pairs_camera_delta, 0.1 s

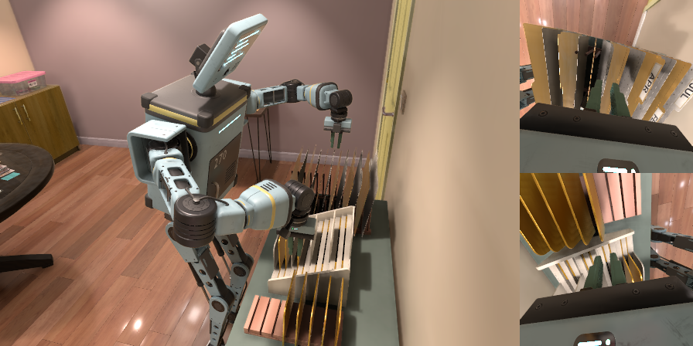R 110 241 1044, 2 87 50, -96 -11 24, 15. L 333 -123 1483, 1 86 50, 96 13 -25, 17. Base. Camera 1686, -5 -87 -49

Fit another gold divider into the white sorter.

R: position x=-11 y=+28 z=-38 rotation rx=+0.1 ry=-0.3 rz=+0.4 | L: position x=+0 y=+0 z=+0 | base forward=+0 left=+0 turn_left=+0.0
